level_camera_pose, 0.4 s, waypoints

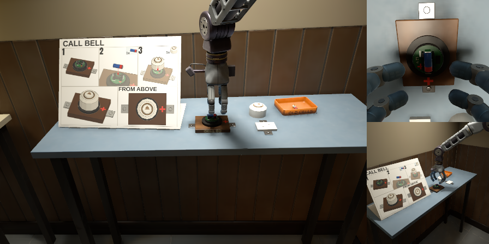R 86 388 756, 1 100 1, 4 -1 100, 48, tips 18 -32 139, 18 32 139, -18 32 139, -18 -32 139. Camera 456, -3 50 87, 100 5 0
R521597439501600501504499600048t500500500i500500500m500500500r500500500

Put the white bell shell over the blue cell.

R521597439501600501504499600126t500459508i500542507m500542507r500457508
